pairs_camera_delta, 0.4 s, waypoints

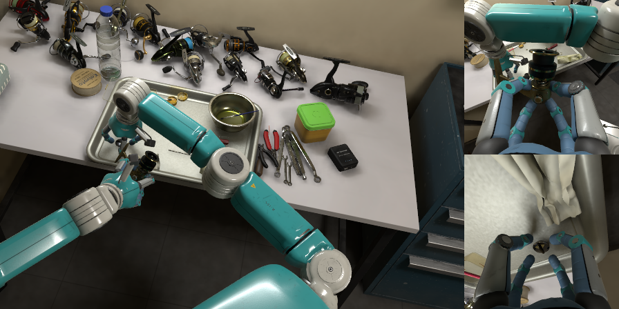R -301 -37 1383, -30 48 83, -95 -9 -29, 38, tips 0 -27 123, 26 0 122, 0 25 122, -25 0 122. L -210 55 1126, 25 -23 94, 94 -17 -29, 28, tips 0 23 123, 25 0 123, 0 -19 121, -17 0 121. Camera 1097, 13 -63 -77

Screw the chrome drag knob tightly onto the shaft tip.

R: position x=-5 y=+5 z=+8 rotation rx=+0.1 ry=+0.0 rz=+0.0 grip=+4 thumb thumb_x=+0 thumb_y=-1 thumb_z=+0 index index_x=+2 index_y=+0 index_z=+1 middle middle_x=+0 middle_y=+2 middle_z=+1 ring ring_x=-3 ring_y=+0 ring_z=+1 | L: position x=+0 y=+0 z=+0 rotation rx=+0.1 ry=+0.0 rz=+0.0 grip=-15 thumb thumb_x=+1 thumb_y=-18 thumb_z=-9 index index_x=-29 index_y=+1 index_z=-16 middle middle_x=+8 middle_y=+16 middle_z=-9 ring ring_x=+7 ring_y=+1 ring_z=-3
